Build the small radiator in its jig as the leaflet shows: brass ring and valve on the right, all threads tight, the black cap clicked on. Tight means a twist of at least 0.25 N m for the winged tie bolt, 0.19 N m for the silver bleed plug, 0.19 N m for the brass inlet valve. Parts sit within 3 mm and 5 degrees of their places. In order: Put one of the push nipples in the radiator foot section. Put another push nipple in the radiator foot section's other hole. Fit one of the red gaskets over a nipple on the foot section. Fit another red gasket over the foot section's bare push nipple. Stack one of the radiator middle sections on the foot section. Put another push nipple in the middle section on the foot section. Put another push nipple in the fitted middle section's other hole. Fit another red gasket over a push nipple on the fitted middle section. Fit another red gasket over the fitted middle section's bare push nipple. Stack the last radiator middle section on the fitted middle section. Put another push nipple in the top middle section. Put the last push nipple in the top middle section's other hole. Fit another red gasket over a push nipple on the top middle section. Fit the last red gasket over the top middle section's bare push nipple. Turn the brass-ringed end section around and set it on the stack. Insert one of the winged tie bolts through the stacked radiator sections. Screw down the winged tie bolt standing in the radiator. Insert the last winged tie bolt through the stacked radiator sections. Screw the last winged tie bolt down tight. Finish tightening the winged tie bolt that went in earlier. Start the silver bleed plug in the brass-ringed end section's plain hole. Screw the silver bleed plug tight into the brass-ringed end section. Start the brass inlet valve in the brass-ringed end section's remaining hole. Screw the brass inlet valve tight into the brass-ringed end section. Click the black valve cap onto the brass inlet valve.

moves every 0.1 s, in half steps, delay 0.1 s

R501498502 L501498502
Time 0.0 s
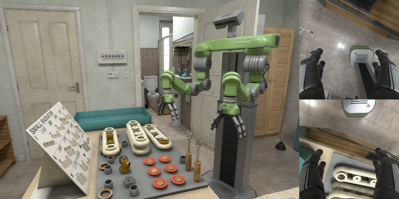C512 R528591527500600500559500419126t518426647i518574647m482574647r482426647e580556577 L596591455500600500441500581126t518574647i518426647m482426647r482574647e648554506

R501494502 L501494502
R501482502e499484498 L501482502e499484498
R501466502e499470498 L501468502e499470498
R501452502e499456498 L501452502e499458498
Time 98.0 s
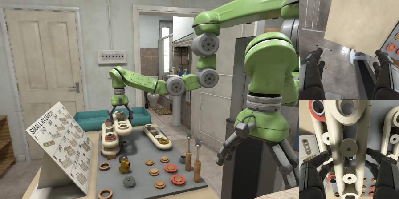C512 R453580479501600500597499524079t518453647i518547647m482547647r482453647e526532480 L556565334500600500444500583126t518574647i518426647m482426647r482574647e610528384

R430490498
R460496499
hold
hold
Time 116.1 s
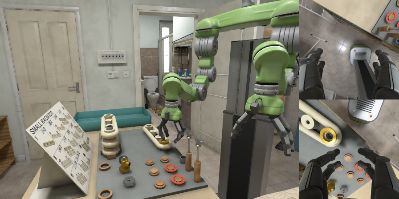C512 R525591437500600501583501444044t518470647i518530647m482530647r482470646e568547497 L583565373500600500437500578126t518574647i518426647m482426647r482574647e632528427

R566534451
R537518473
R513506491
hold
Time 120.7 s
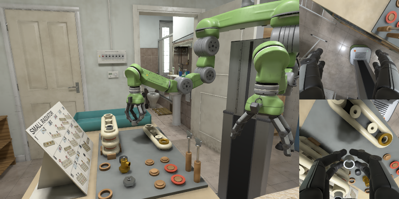C512 R477578476501600500585499447005t518488644i518508643m482521646r482478646e545537504 L583565373500600500437500578126t518574647i518426647m482426647r482574647e632528427

R403472581
R403474581
R402478583
R405482580
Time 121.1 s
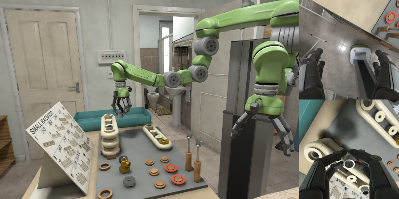C512 R453573495501600500585499447005t518488644i518508643m482521646r482478646e525525510 L583565373500600500437500578126t518574647i518426647m482426647r482574647e633528427

R418490568500500503500
R438500551
R467502529
hold
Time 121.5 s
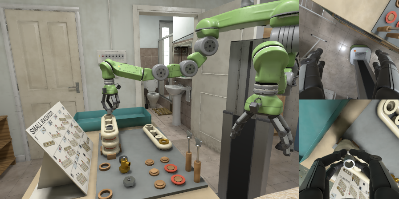C512 R438572507502600500585498447005t518488644i518508643m482521646r482478646e514517514 L583565374500600500437500578126t518574647i518426647m482426647r482574647e633528427

hold
hold
R503498498
hold
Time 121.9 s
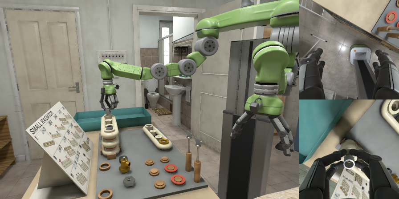C512 R437572508500600500585500447005t518488644i518508643m482521646r482478646e514517515 L583565373500600500437500578126t518574647i518426647m482426647r482574647e633528427

hold
hold
hold
hold
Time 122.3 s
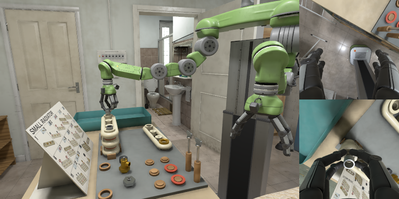C512 R436572508500600500585500447005t518488644i518508643m482521646r482478646e513517515 L583565374500600500437500578126t518574647i518426647m482426647r482574647e632528427

hold
hold
R506496498
hold
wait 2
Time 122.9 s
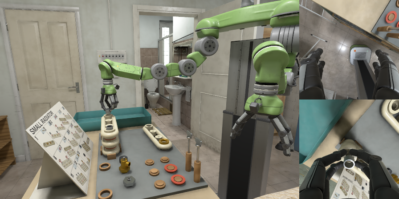C512 R437572508500600500585500447005t518488644i518508643m482521646r482478646e514517514 L583565373500600500437500578126t518574647i518426647m482426647r482574647e632528427

R504508499
R504520499
R504524502
R503518500
R503510500
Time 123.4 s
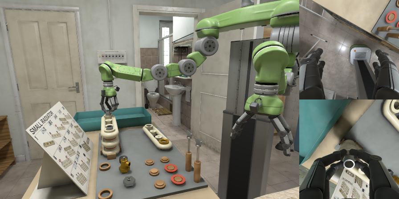C512 R437575508500600500585500447005t518488644i518508643m482521646r482478646e514519514 L583565373500600500437500578126t518574647i518426647m482426647r482574647e632528427

hold
hold
hold
R504498499t500498500i500502500m500490497r500510497
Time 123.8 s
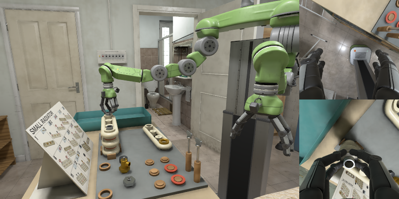C512 R437577508500600500585500447005t518488644i518508643m482521646r482478646e514519515 L583565373500600500437500578126t518574647i518426647m482426647r482574647e633528427

Rt500492502i500510502m500498499r500503499
Rt500485503i500518504m500506501r500495501
Rt500485503i500519504m500509501r500492501
Ri500513502m500509501r500492501
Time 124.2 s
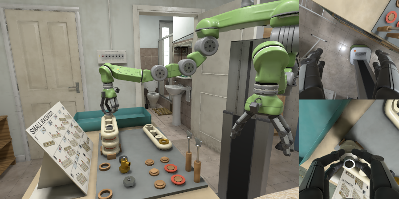C512 R437577508500600500585500447028t518476646i518520646m482524646r482476646e514519514 L583565373500600500437500578126t518574647i518426647m482426647r482574647e632528427

R506498501t500496500m500505500r500495500
Rr500498500
hold
hold
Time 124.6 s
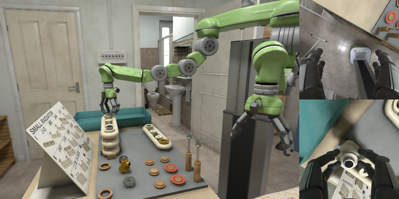C512 R437577508500600500585500447044t518470646i518530647m482530647r482470647e514520515 L583565373500600500437500578126t518574647i518426647m482426647r482574647e632528427

R508476494500496500500t500497500i500503500m500503500r500497500
R516456484500490500500t500494500i500506500m500506500r500494500
R539460455500478500500
R565482426500468500500
